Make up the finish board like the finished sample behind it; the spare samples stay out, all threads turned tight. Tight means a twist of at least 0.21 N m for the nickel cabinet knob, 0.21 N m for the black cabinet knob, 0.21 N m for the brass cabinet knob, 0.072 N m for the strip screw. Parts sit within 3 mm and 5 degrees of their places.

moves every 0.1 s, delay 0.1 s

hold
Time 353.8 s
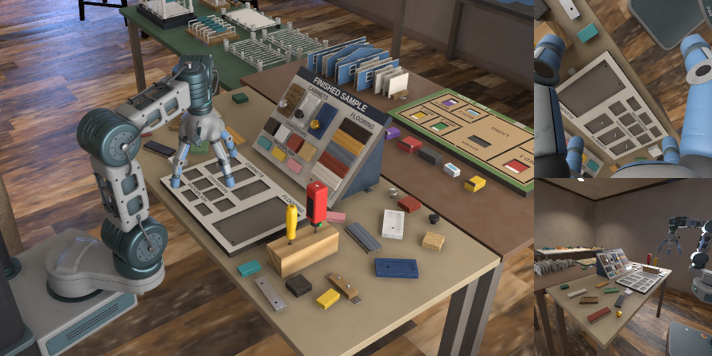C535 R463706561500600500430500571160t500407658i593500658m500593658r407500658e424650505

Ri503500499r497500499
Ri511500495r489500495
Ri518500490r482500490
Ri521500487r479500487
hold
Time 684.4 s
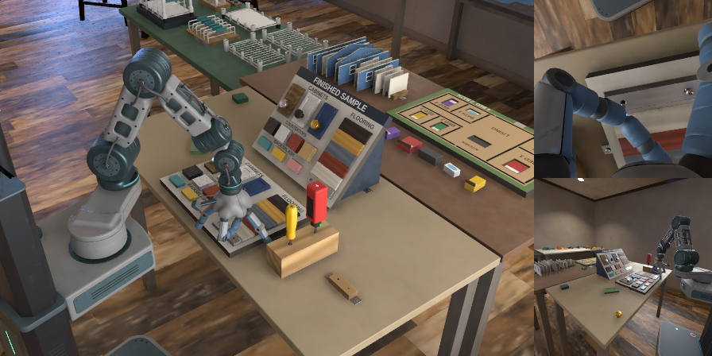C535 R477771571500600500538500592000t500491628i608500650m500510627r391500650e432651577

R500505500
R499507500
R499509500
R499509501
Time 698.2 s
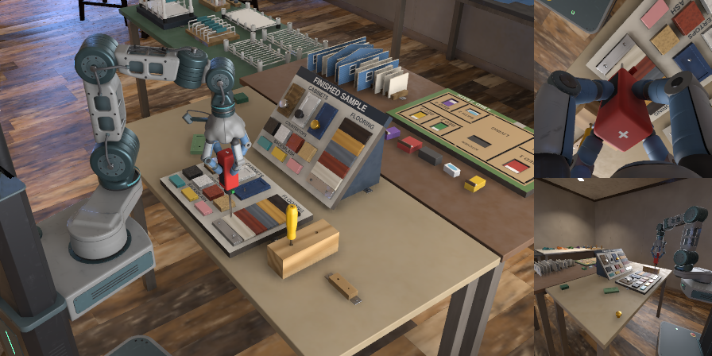C535 R472721584502600500582498557035t500473656i527500656m500527657r473500656e403643582

R482507506500500502500
hold
hold
hold
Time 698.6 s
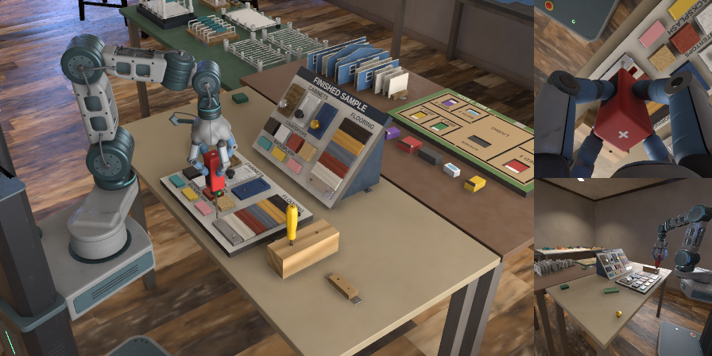C535 R466724586500600500582500557035t500473656i527500656m500527657r473500656e395643582

R500503500500500499500
R500507500500500498500
R500507500
R501504500
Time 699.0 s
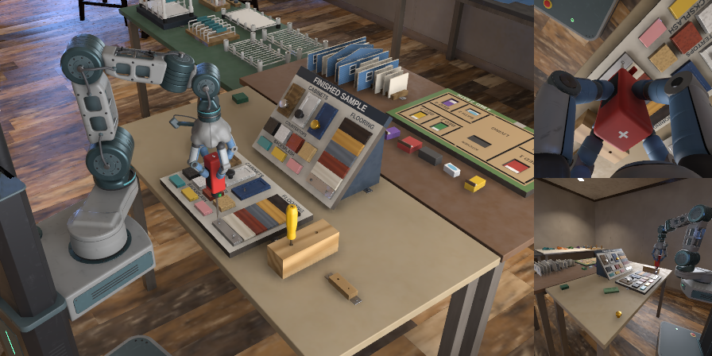C535 R466726586502600500582498557035t500473656i527500656m500527657r473500656e395643582

R500504500
R500504499
R500504499
R500505500
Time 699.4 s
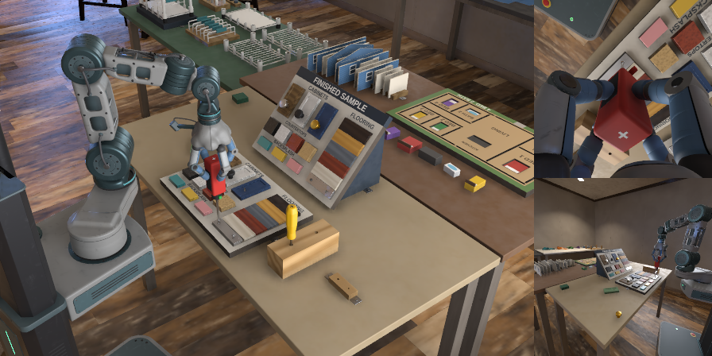C535 R466727586502600500582498557035t500473656i527500656m500527657r473500656e395643582

R500506500500500500500
hold
R499506500t500520491m500466479r533500480
hold
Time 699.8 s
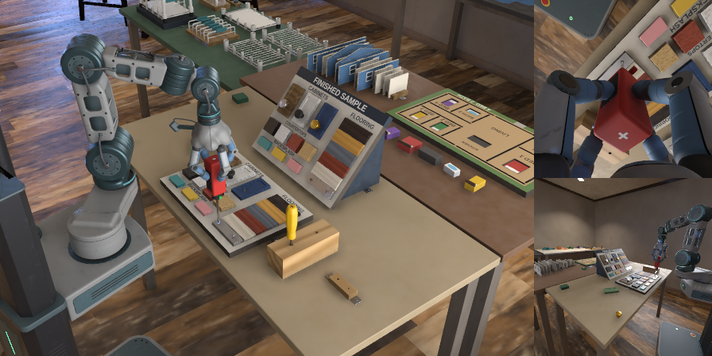C535 R466727586503600501582498557035t500473655i527500656m500527657r473500656e395643582

hold
hold
R500506500
hold
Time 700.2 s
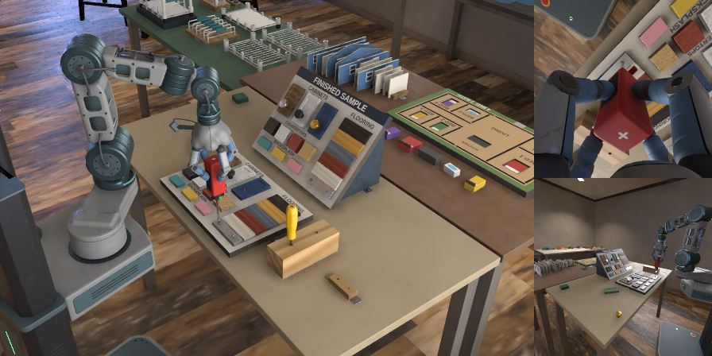C535 R466728586502600501582498557035t500473656i527500656m500527657r473500656e395643582

hold
hold
hold
R500506500
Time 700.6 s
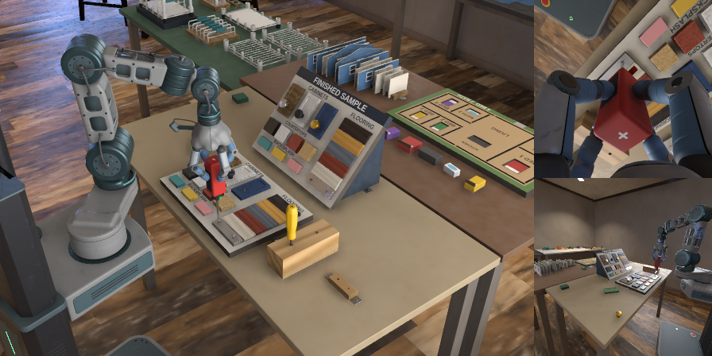C535 R466728586502600501582498557035t500473656i527500656m500527657r473500656e395643582

hold
hold
hold
hold
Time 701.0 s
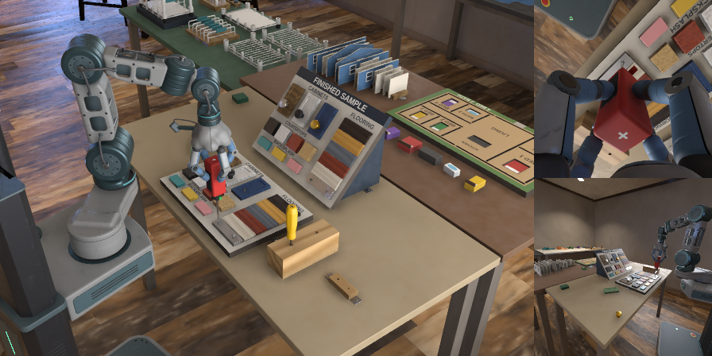C535 R466728586502600501582498557035t500473656i527500656m500527657r473500656e395643582

hold
hold
R500506501
hold
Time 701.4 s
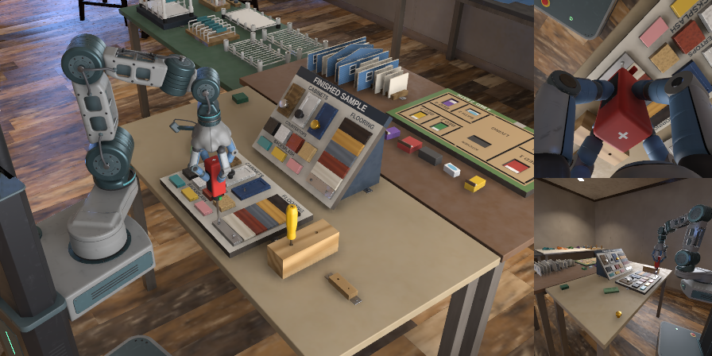C535 R466728586502600501582498557035t500473656i527500656m500527657r473500656e395643582

hold
hold
hold
hold
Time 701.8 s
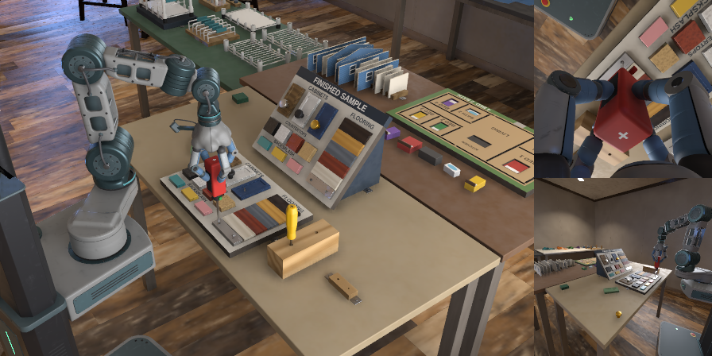C535 R466728586502600501582498557035t500473656i527500656m500527657r473500656e396643582

hold
R499505500
hold
R500505500
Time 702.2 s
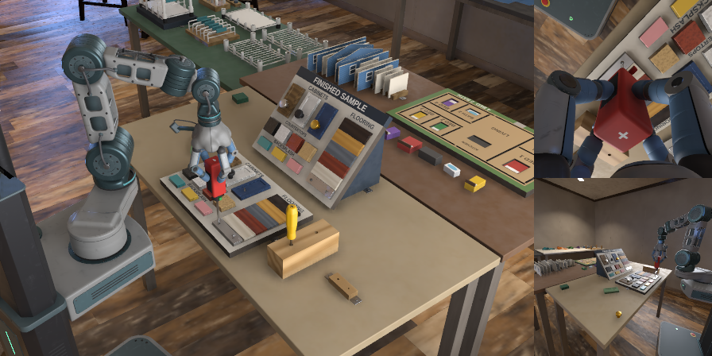C535 R466729586502600500582498558035t500473656i527500656m500527657r473500656e396643582

R500505500
hold
hold
hold
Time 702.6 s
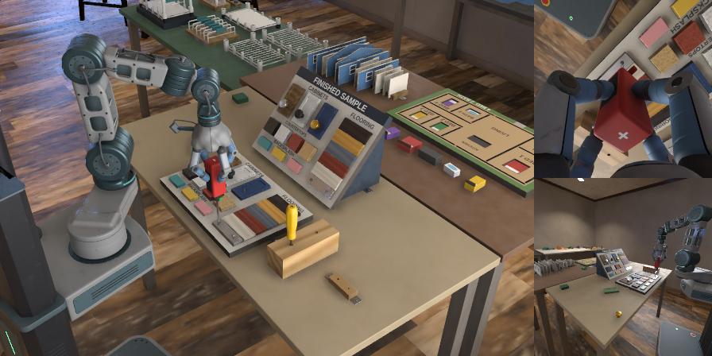C535 R466729586502600501581498558035t500473656i527500656m500527656r473500656e396643582

hold
hold
R501492497
R505481492t500519492i468500482m500465479r534500480
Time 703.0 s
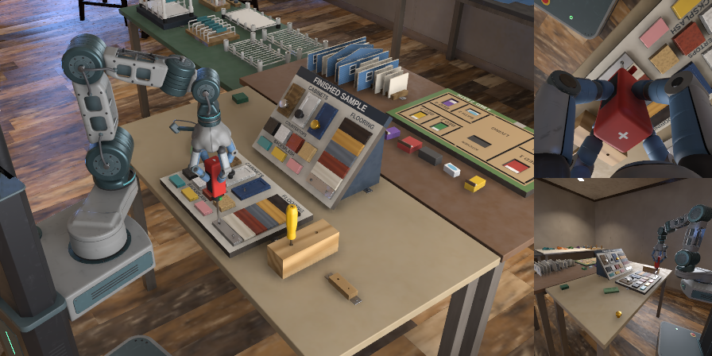C535 R466728586502600500581498559035t500473656i527500656m500527657r473500656e396643582

R514479479t500521489i467500481m500466480r533500481
R522480466
R522494465
R521503471
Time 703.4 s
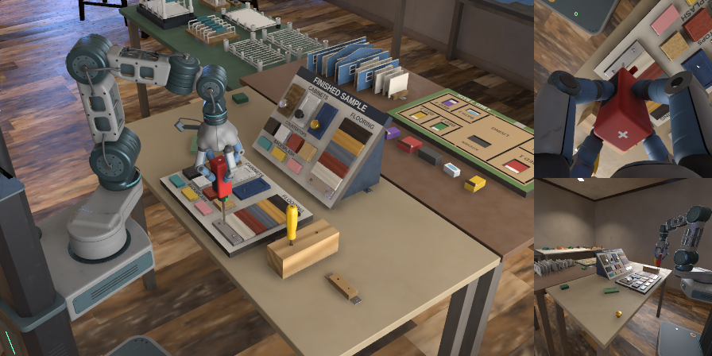C535 R472723576502600501582498558035t500473656i527500656m500527657r473500656e399643582

R511502482500500500500
R503500493
hold
hold
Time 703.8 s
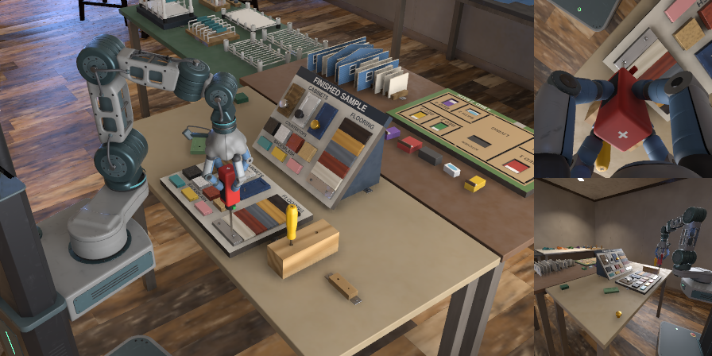C535 R476724570502600501582498558035t500473656i527500656m500527657r473500656e406643581

hold
hold
R501502503499500499500
R501505505
R501506504
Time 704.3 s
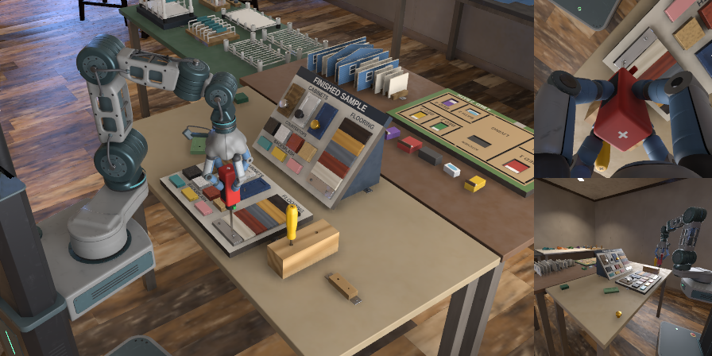C535 R477724571502600500582498558035t500473656i527500656m500527657r473500656e405643581

R500504501
R500502500
R500501500
hold
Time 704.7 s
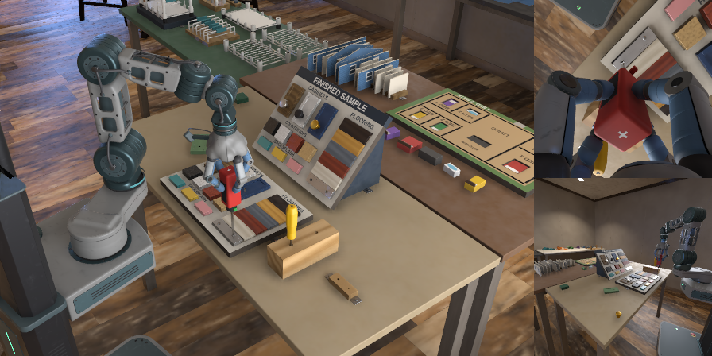C535 R477727572503600500582498558035t500473656i527500656m500527657r473500656e406643581

hold
R500500499
R499500498
R499500498
R500500498
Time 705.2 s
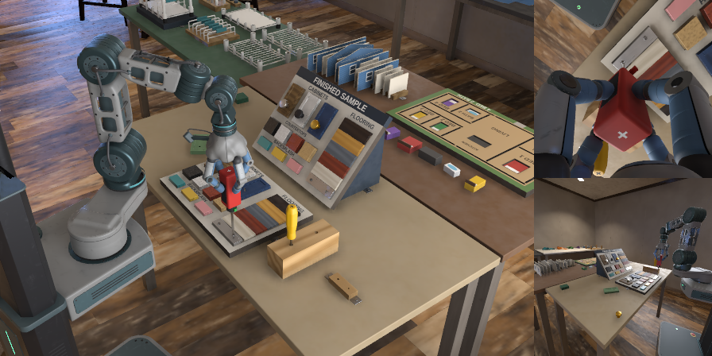C535 R477727571503600500582498558035t500473656i527500656m500527657r473500656e406643581

R500500498
hold
R499499499
R500498500
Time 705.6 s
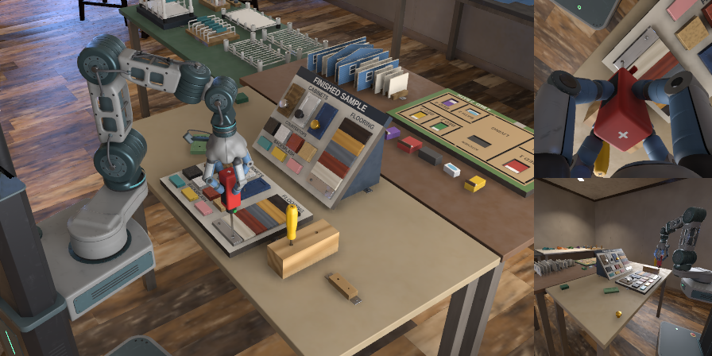C535 R477727571503600500582498558035t500473656i527500656m500527657r473500656e406643581

R500494500
R500489500
R500491500
hold
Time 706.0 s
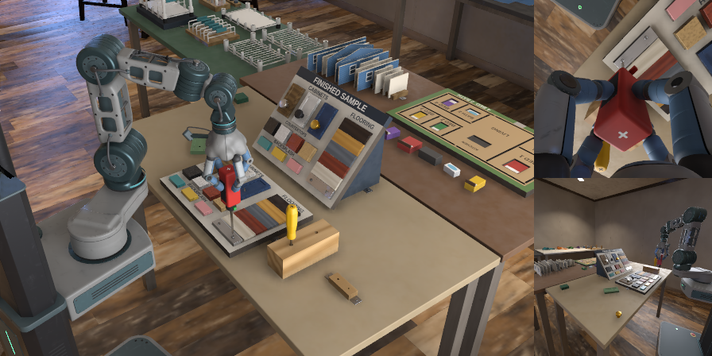C535 R477724571503600500582498558035t500473656i527500656m500527657r473500656e405643581

Rt500520490m500465479r534501480
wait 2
R500502499
R500505499
R500506499
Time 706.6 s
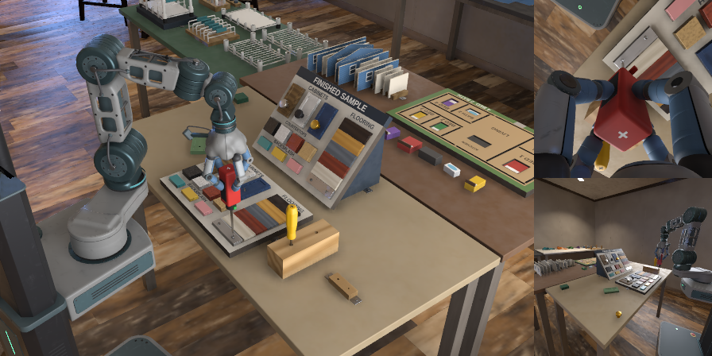C535 R477725571503600500582498558035t500473656i527500656m500527657r473500656e405643581

R500504500
R500504500
R500504500
R500504500
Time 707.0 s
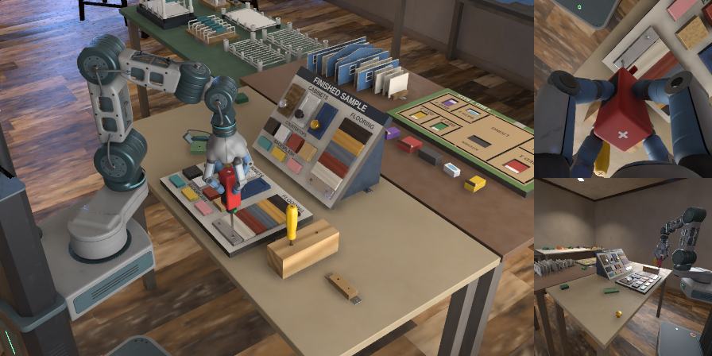C535 R477727570503600500582498558035t500473656i527500656m500527657r473500656e406643581

R500505500
R499506500
R499507500
hold
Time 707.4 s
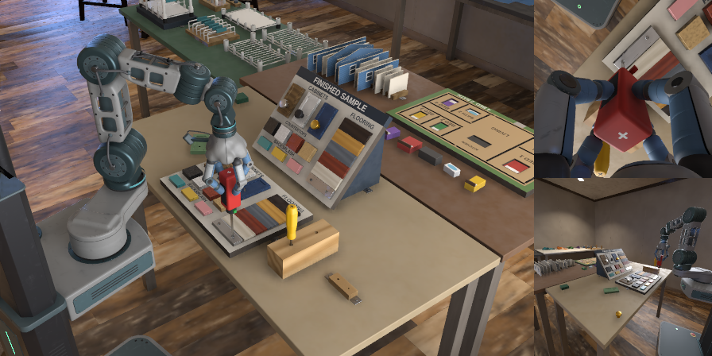C535 R477727570503600500582498558035t500473655i527500656m500527657r473500656e406643581

R500507501
hold
hold
hold
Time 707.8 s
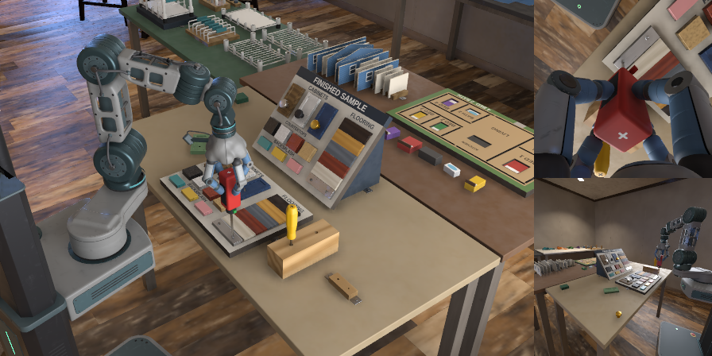C535 R477727570503600500582497558035t500473655i527500656m500527657r473500656e406643581

hold
hold
hold
hold
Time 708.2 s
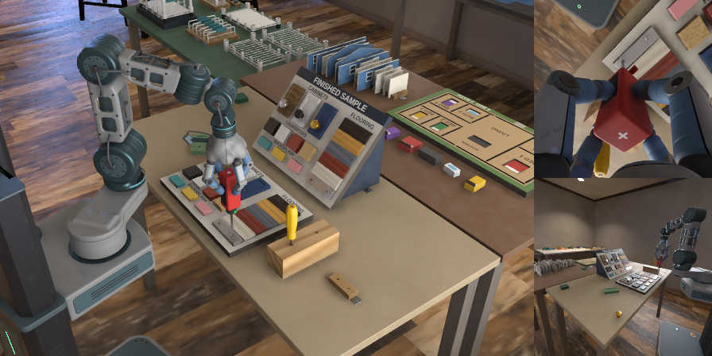C535 R477728570503600500582497558035t500473655i527500656m500527657r473500656e406643581

hold
hold
hold
R500506500t500519492i467501481r534501480
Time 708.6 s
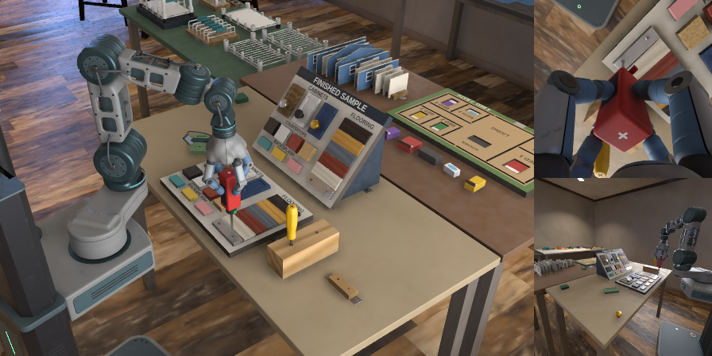C535 R477728570503600500582498558035t500473655i527500656m500527657r473500656e406643581

hold
hold
hold
R500506501
